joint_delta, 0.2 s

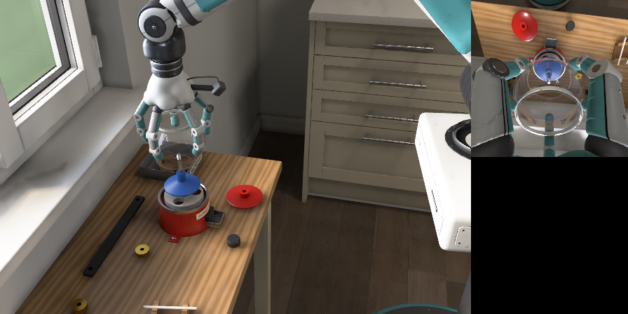R joints 2 33 86 0 61 -36, 656 -17 221, -1 0 -100, 83 56 -1, 111, tips 0 -65 147, 60 -20 147, 37 50 147, -37 50 147, -61 -20 147. Torso joints 654. Base. Camera 384 862 801, 14 -81 -57, -99 -14 -4

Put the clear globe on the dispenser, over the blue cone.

R500534521502443498485t500511500i481507498m488484498r512484498l520507498 B500500500
